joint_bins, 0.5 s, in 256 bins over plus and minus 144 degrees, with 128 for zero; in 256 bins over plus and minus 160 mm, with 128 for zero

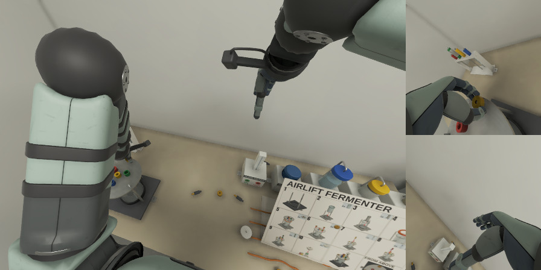R joints 158 8 68 88 74 -31 -11, 458 -24 512, 0 0 -100, 100 0 0, 81, tips 13 -10 103, 18 89 104, 3 90 105, -11 90 102. L joints 143 -3 -30 135 5 16 42, 378 420 199, 0 0 -100, -50 -87 0, 21, tips 13 -23 104, 20 -56 105, 5 -56 104, -8 -34 55. Torso joints 744. Base. Camera 131 21 717, 65 19 -73, 28 -96 0

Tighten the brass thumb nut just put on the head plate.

128 128 128 128 128 128 128 255 128 128 128 128 128 128 128 128 128 128 128 128 130 143 109 124 90 125 63 11 129 121 126 127 133 127 128 132 127 128 128 126 128 128 128 128
